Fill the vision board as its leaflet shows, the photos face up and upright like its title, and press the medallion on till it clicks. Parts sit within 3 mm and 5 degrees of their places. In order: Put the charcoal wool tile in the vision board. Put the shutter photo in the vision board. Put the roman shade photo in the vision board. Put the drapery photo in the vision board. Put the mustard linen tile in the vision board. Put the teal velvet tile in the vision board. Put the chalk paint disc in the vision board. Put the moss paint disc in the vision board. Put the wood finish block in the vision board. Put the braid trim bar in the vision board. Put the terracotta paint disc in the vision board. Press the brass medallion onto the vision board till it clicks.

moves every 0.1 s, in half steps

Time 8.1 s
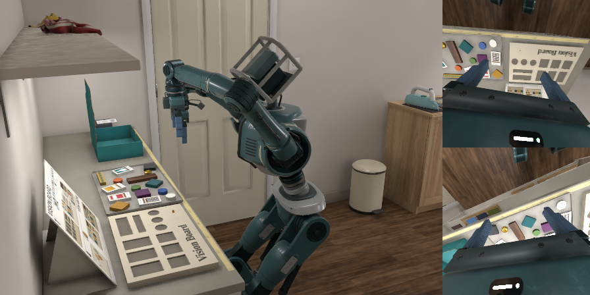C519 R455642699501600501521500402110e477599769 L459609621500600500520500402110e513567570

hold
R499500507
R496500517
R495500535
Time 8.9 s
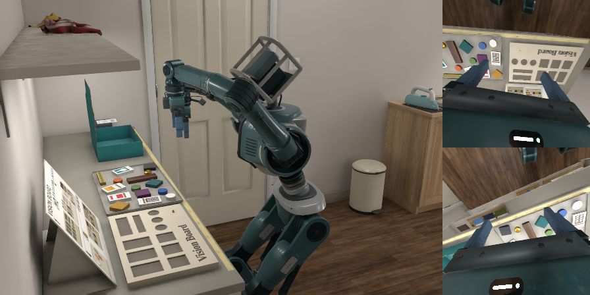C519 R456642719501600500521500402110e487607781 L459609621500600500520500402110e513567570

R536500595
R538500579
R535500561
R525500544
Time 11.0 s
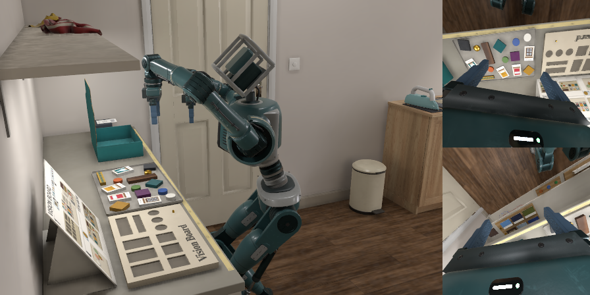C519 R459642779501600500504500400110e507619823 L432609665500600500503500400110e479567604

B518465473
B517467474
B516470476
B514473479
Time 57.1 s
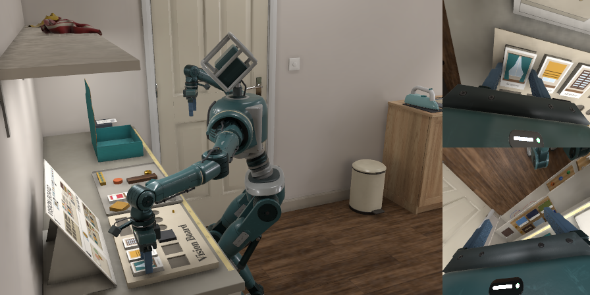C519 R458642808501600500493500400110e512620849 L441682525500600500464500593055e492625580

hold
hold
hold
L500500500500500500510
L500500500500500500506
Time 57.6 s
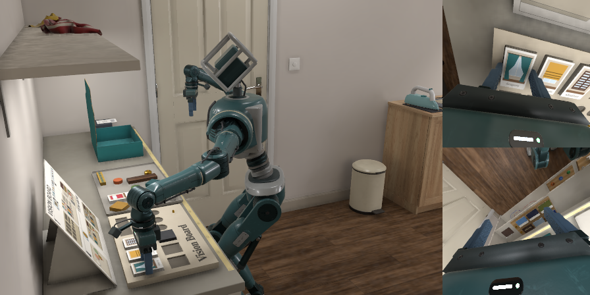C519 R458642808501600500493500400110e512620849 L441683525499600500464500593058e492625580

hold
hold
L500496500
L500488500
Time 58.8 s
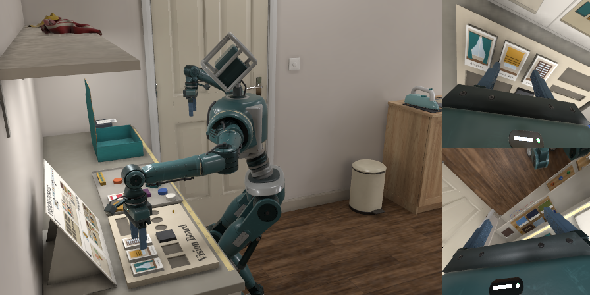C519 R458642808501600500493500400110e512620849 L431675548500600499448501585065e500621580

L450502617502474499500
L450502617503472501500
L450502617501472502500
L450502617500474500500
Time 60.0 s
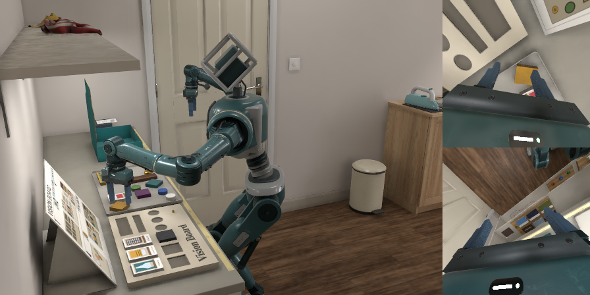C519 R458642808501600500493500400110e512620849 L401676621501600499409501542065e467634589

L478504551503488501500
L486502532502494499500
L493502518500496500500
hold
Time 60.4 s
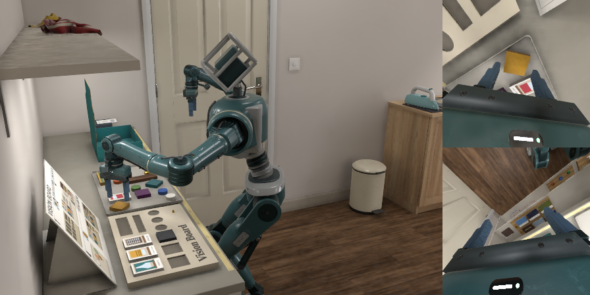C519 R458642808501600500493500400110e512620849 L398676629501600500407501536065e462636593

hold
hold
hold
hold
L500514500
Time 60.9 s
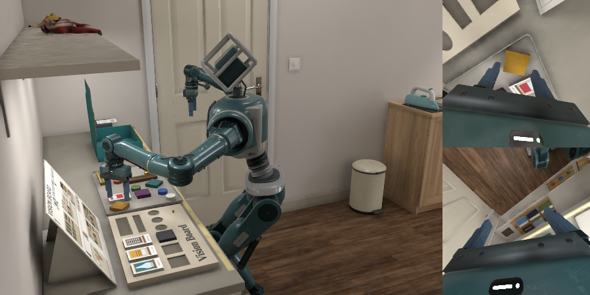C519 R458642808501600500493500400110e512620849 L398677630500600500407500536065e462636593

L502528499
L502536499
L502534499
L500526500
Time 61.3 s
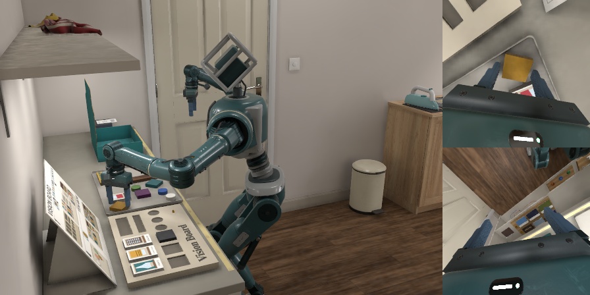C519 R458642808501600500493500400110e512620849 L398684629500600500407500536065e463638593

L500516500
L500508500
hold
hold
L500500500501500502484
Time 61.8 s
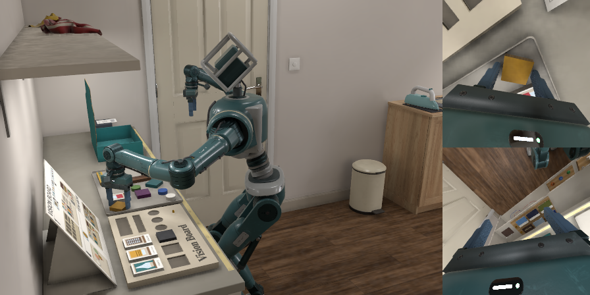C519 R458642808501600500493500400110e512620849 L398686629500600500407500536065e463639593

hold
L500498500500500500500
hold
hold
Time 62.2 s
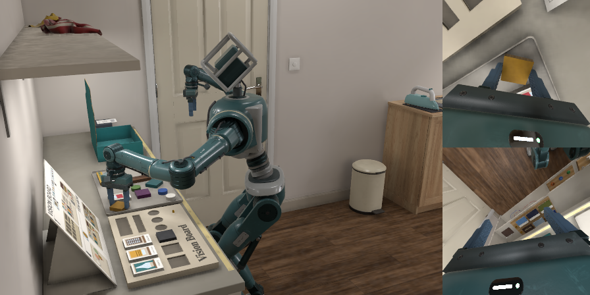C519 R458642808501600500493500400110e512620849 L398685629500600500407500536055e463639593

hold
L500490500500500500490
L500476500
L504462494500502500500
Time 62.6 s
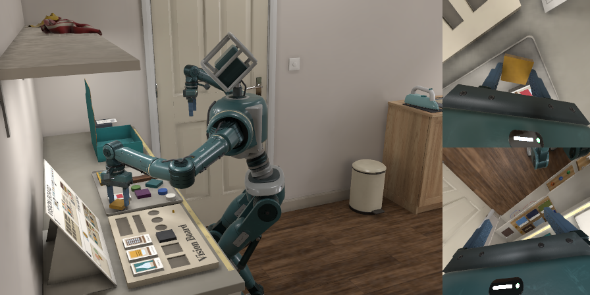C519 R458642808501600500493500400110e512620849 L398682629500600500407500536055e463638593

L511456485500504500500
L526460465500510500500
L542470445500518500500
L557484424500524500500
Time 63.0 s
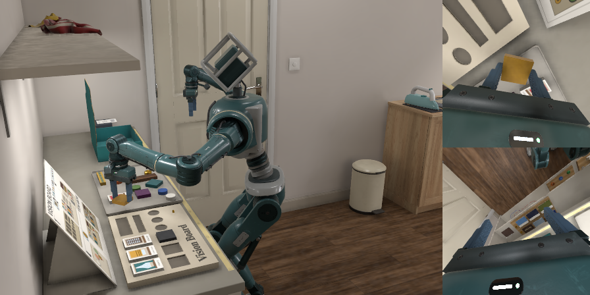C519 R458642808501600500493500400110e512620849 L405674620499600500411499545055e469634588

L568496410501528497500
L574500403502530499500
L576500402500530500500
L575498401500530500500
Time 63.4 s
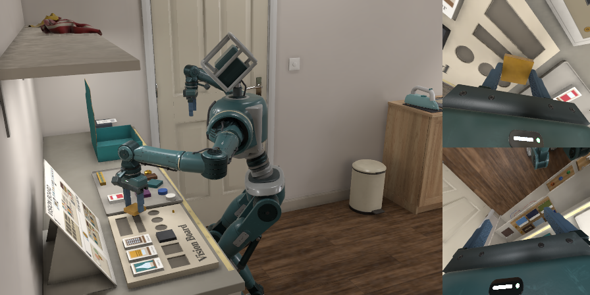C519 R458642808501600500493500400110e512620849 L420674599500600500423499564055e491625581

L575498401500530500500
L575500401500530500500
L576500402499530498500e576466505
L573498401497532499500
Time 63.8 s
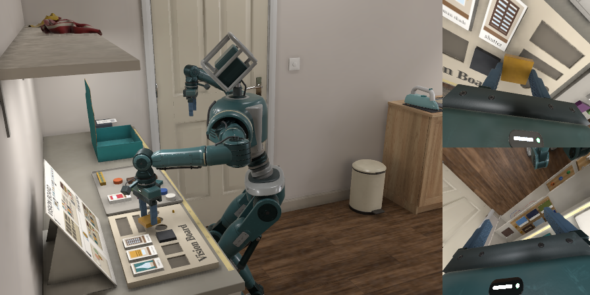C519 R458642808501600500493500400110e512620849 L437674577500600501439500579055e510615580

L573498401498532501500
L571500407500528500500
L564500416500526500500
L552502432499522498500
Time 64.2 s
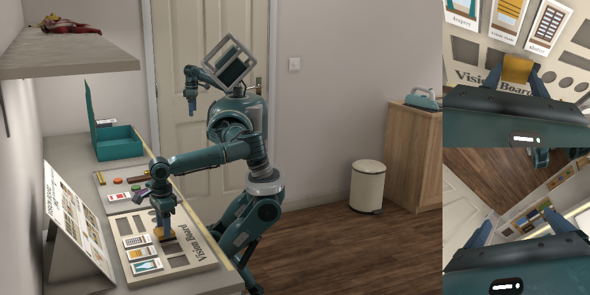C519 R458642808501600500493500400110e512619849 L451674558500600501457499590055e521610582

L541504448499516498500
L526506465500512500500
L515506478498508501500
L507508491
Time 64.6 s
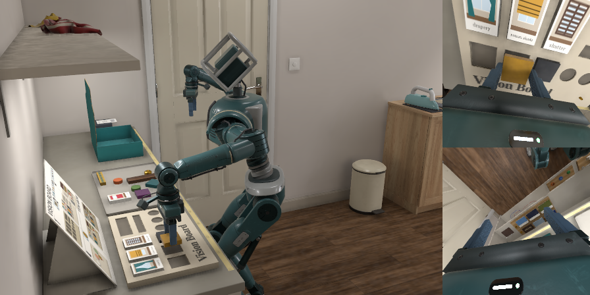C519 R458642808501600500493500400110e512619849 L456676551500600500464500593055e523610583

L503508497
L500508500
L500508500
hold
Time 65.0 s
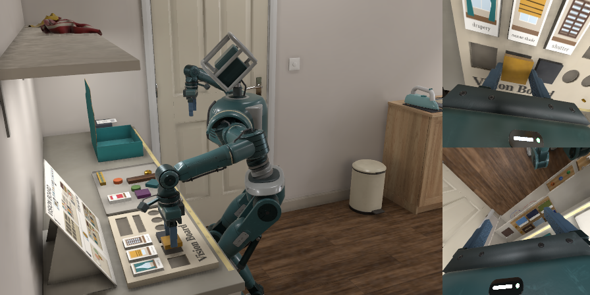C519 R458642808501600500493500400110e512619849 L456678551500600500464500593055e523610583

L500504500
hold
hold
hold
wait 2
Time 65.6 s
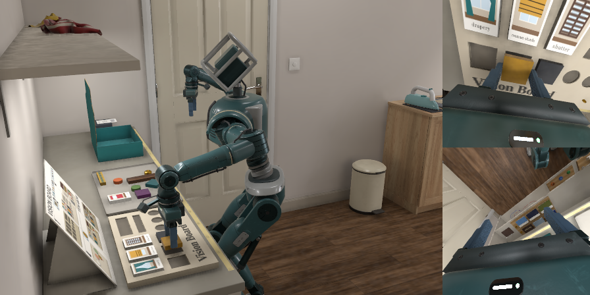C519 R458642808501600500493500400110e512619849 L456678551500600500464500593055e523610583

L500510500
L500518500
L500520500
L502516499
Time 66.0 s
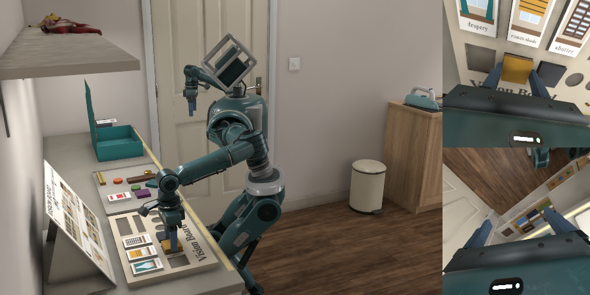C519 R458642808501600500493500400110e512619849 L456681551500600500464500593055e522610583

L500512500
L500508500
hold
L500502500
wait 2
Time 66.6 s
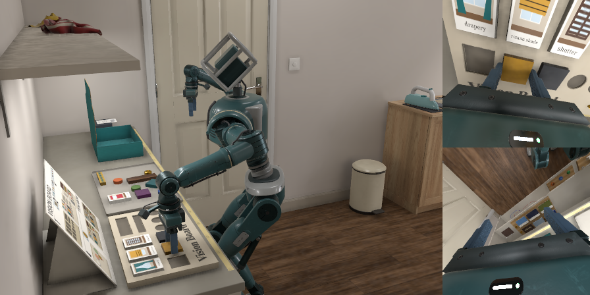C519 R458642808501600500493500400110e512619849 L456683551500600500464500593055e522610583

hold
L500500500500500500510
L500500500500500500506
hold
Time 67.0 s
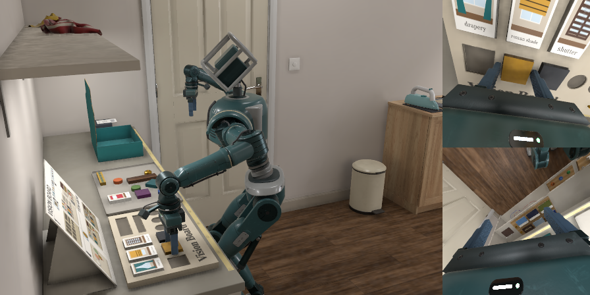C519 R458642808501600500493500400110e512619849 L456683551500600500464500593061e522610583

hold
L500496500
L500488500
L500478504e507504501
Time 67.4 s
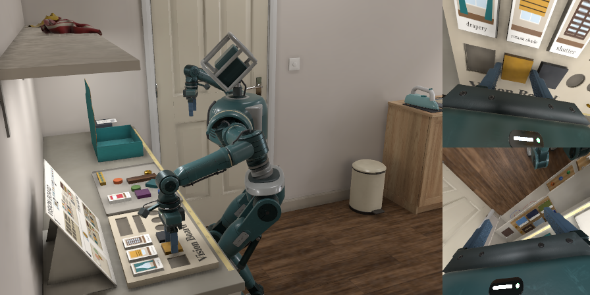C519 R458642808501600500493500400110e512619849 L456681551500600500464500593061e522610583

L498468512500502500500
L493468529500504500505
L485474552502508499500
L477484579502514499500
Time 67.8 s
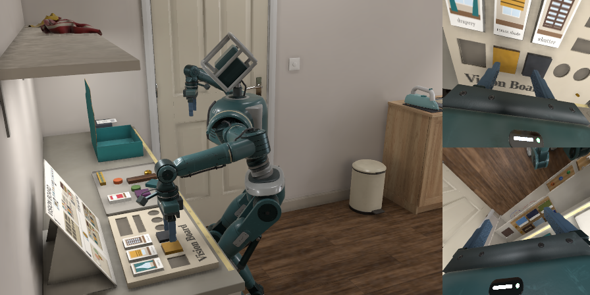C519 R458642808501600500493500400110e512620849 L454675560500600500469500595066e524609583

L471492601500518500500
L470498613500518500500e495504498
L470500617502518499500e484510494
L468500618503520501500e476516491
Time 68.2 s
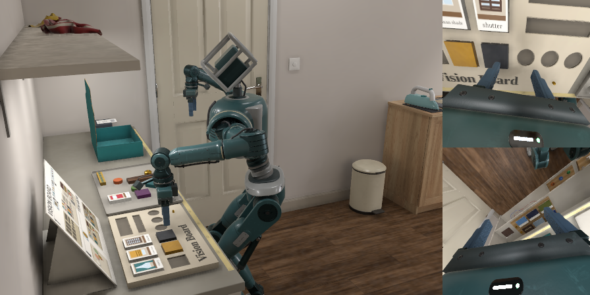C519 R458642808501600500493500400110e512620849 L448674584500600500482500598066e523610583

L468502618503520501500
L469500620502520499500
L469500620502520499500
L468500618502520499500
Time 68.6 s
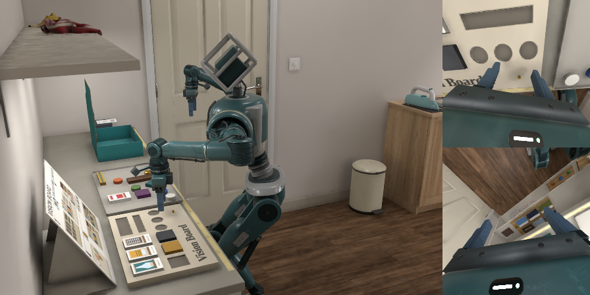C519 R458642808501600500493500400110e512620849 L441674610500600500497500600066e512614580

L470502617502520499500
L470502617500518500500
L468500618501518502500
L469500620503520501500
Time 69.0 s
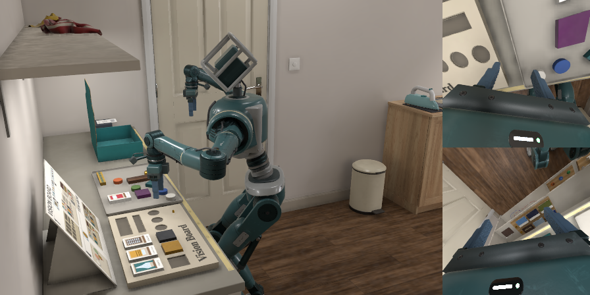C519 R458642808501600500493500400110e512620849 L435674636500600500512500599066e490626581

L470500619502520499500e374552541
L470500617500520500500
L468500618500520500500
L471504615502518499500
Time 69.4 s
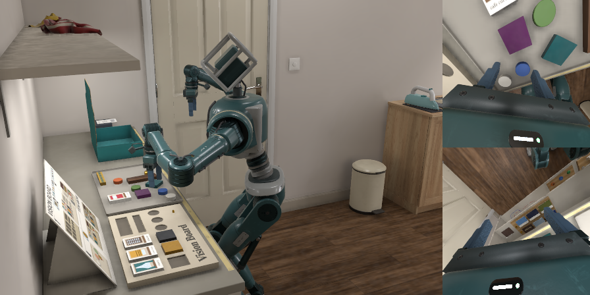C519 R458642808501600500493500400110e512620849 L428674661500600500527500596066e462637593

L474504607502518499500e407506577
L478504590500516500500e426486566
L481504573501512502500e446478551
L486504554501508502500
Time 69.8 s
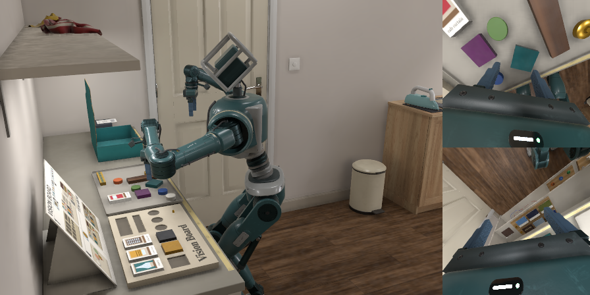C519 R458642808501600500493500400110e512620849 L424675680500600500536500593066e445636608

L490502533500506500500
L496502517
L499502507
L501502502503500501500
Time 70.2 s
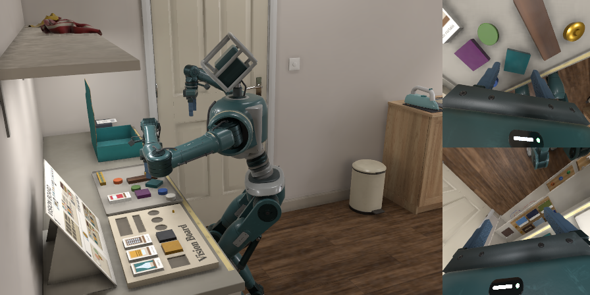C519 R458642808501600500493500400110e512620849 L423676683500600500538500592066e442636612

L500500500
hold
hold
hold
L500516500
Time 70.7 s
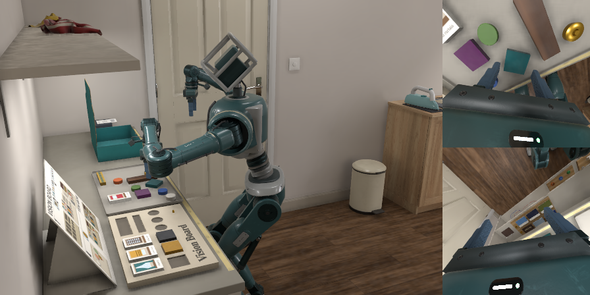C519 R458642808501600500493500400110e512620849 L423676683500600501538499592066e442636612

L500530500498500501500
L499538498
L500538500
L500528500
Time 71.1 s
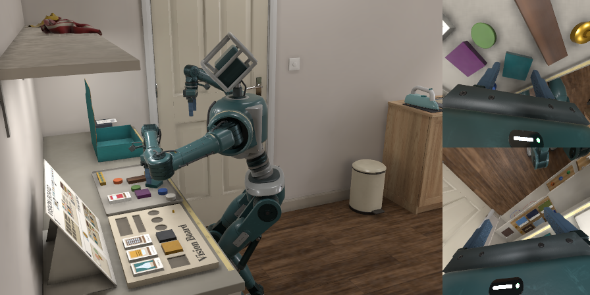C519 R458642808501600500493500400110e512620849 L423683683500600500538500592066e443639612

L500518500
hold
L500502500
L500500500500500500483
